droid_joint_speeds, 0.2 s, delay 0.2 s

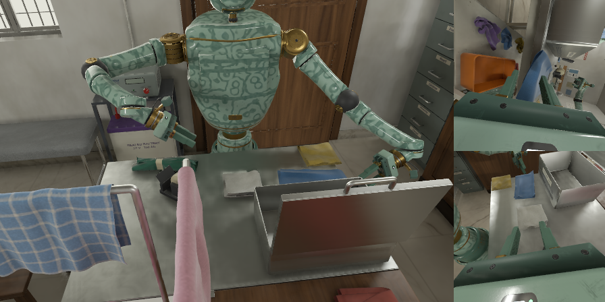R joints 93 63 -92 108 146 -55 -57, 482 -157 197, 7 82 -57, 99 1 14, 40. L joints 40 39 10 34 132 -122 14, 507 447 6, 35 -84 -42, 0 -44 90, 44. Torso joints 292. Base. Camera 1332 -43 769, -81 0 -59, 2 100 -3

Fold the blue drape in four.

[0.00, 0.00, 0.00, 0.00, 0.00, 0.00, 0.00, 0.64, -0.17, -0.08, 0.03, 0.22, -0.04, 0.14, -0.01, 0.49, 0.000, 0.000, 0.000, 0.00]
